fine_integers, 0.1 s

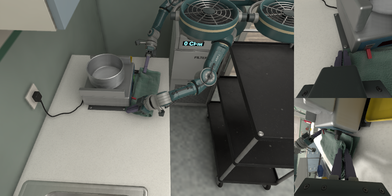R 400 207 942, 18 85 -50, 14 -53 -84, 6. L 462 476 931, 72 -17 -67, -17 -98 7, 3. Camera 338 1072 1796, 4 -62 -79, -100 -5 0
39961,20713,94212,-21063,-377,-2783,589,46217,47551,93103,27506,-1951,12000,286

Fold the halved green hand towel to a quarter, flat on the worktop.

39962,20690,94194,-21071,-364,-2774,693,46207,47545,93071,27524,-1965,11979,1386
